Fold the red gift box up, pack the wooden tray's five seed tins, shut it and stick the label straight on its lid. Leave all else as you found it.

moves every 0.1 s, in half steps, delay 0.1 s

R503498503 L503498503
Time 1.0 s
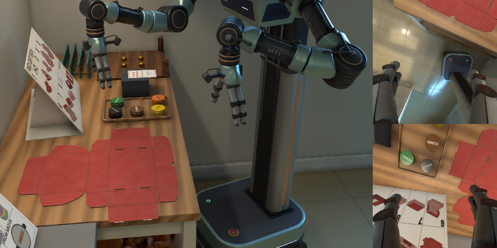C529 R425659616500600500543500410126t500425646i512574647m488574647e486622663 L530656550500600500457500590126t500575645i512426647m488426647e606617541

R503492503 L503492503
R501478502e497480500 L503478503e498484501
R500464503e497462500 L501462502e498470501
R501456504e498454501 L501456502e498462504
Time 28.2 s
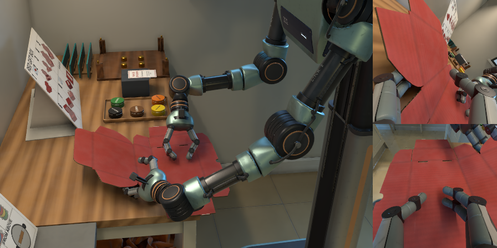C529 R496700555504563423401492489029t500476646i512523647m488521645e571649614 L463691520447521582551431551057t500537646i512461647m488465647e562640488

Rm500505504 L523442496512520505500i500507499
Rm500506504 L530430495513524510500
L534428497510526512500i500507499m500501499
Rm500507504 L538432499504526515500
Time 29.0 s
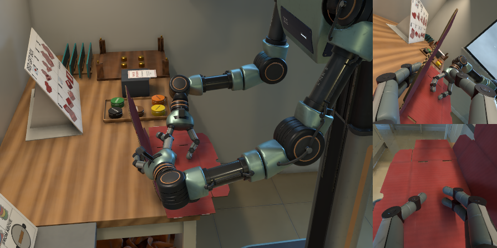C529 R496700555504563423401492489029t500476646i512523647m488521646e571649614 L477666519471509595572437528055t500537646i512469646m488460647e568642483

Rm500510505 L555448519487510519500
Rm500510504 L558452525487506519500m500506499
L558458532487502522500m500505499
Rm500511504 L558468532488498523500
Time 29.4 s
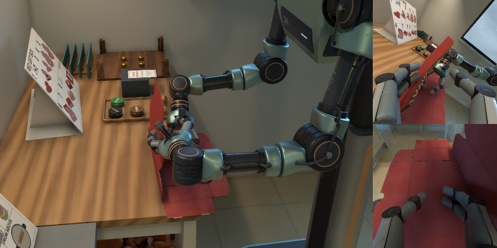C529 R496700556503563423401492489029t500476646i512523647m488521647e571649614 L489655523476516596582450529056t500537646i512465647m488464647e580646483

L547474528490496522500
Rm500512504 L496484514489496509500
Rm500512503 L438492498489494496500
L402496489490494488500
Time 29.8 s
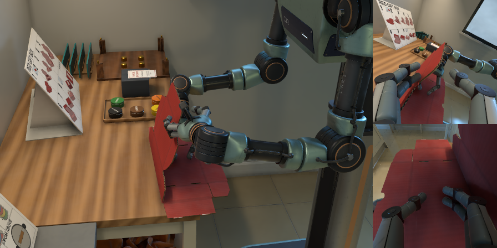C529 R497700556503563423401492489030t500476646i512523647m488523647e571649614 L497650529471521593587465535055t500537646i512464647m488466646e591648486

R503524500 L392500487489494483500m500501500
L395510487488494486500m500500501
L400524487490492488500m500499501
L405538486491492489500
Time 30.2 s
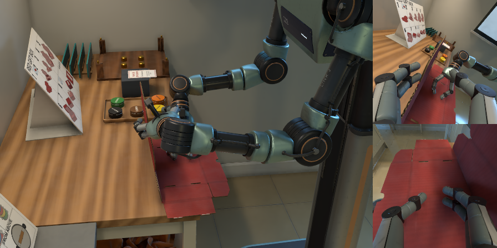C529 R496700556504563423401492489030t500476646i512523647m488522646e571649614 L475650526470531590582460541054t500537646i512464647m488467646e570643488

Rm500512504 L407548487492494491500m500499500
Rm500512504 L417548489494494492500
L427542491495494494500m500499500
Rm500513504 L441534492496494495500
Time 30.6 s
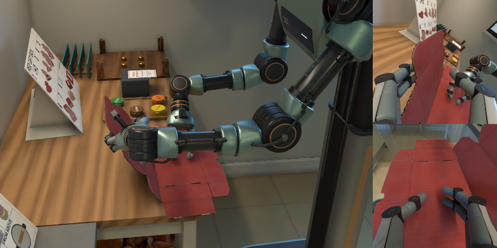C529 R496700556504563423401492489030t500476646i512523647m488522646e571649614 L456660523469538587577456546055t500537646i512464647m488465647e552634488

L469518495m500499500
hold
Rm500514504
hold
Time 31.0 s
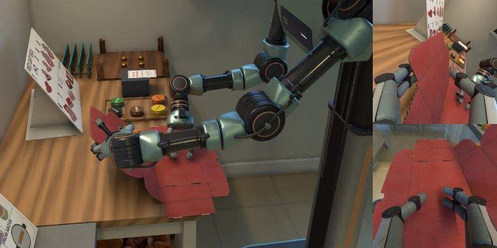C529 R496700556504563423401492489030t500476646i512523647m488522646e571649614 L448664522468540586575455549056t500537646i512464647m488465647e543627488

Rm500514504
hold
L497502500
Rm500515505
L497502500
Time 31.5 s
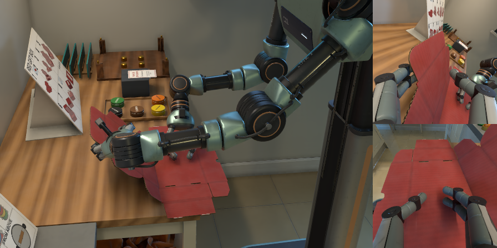C529 R496700556504563423401492489030t500476646i512523647m488522646e571649614 L448664522467540586575455549056t500537646i512464647m488464647e543627488

hold
L497500500
Rt500498500i500502500m500518504
R503508500t500490500i500511500m500528502
R500490500t500484500i500517500m500538500
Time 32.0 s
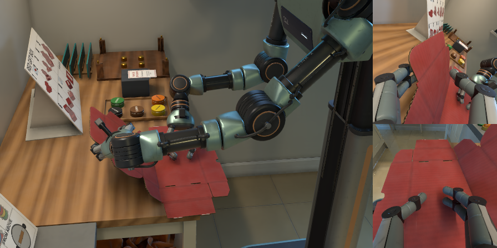C529 R496700556504563423401492489030t500475646i512523647m488522646e571649614 L448664522467540586575455549056t500537646i512464647m488464647e543626488

R490468516506500498500m500535499
R487450540510500499500m500509498
R485462573517500501500m500489499
R479484596522500505500m500485500
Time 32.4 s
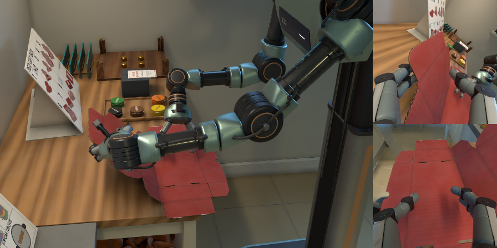C529 R494694559505567426401495489070t500460646i512539647m488556647e570649616 L447665522468540586575455549056t500537646i512464647m488464647e543627488

R473498604525498505500m500489500
R468500605527500504500
R469502602527500504500
R473508596525500505500
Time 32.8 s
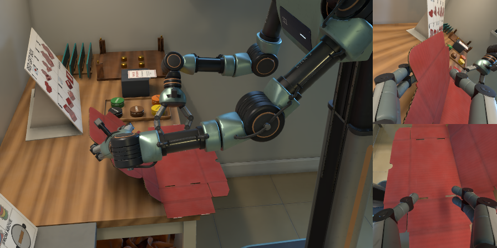C529 R488693581503579439401494487064t500459646i512540647m488541647e566648630 L448664522467540586575455549056t500537646i512464647m488464647e544627488

R483526567518500503500
R493542529
R499544508
R503534500
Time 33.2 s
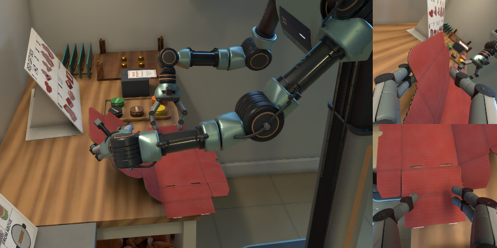C529 R484698596501586449401493487064t500459646i512540647m488541647e562646637 L447664522467540586575455549056t500537646i512464647m488464647e544627488

R506524500
hold
hold
hold
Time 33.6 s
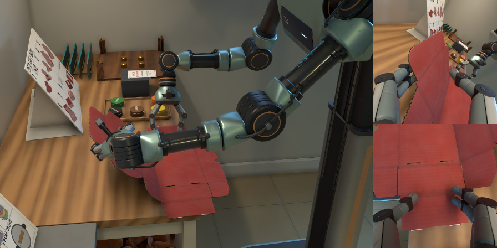C529 R484700596500586449401493487064t500459645i512540647m488540646e562645637 L448664522467540586575455549056t500537646i512464647m488464647e543627488

L519478504499500496500
L542456509496500493500
L557448512496500493500
L558450513499500493500
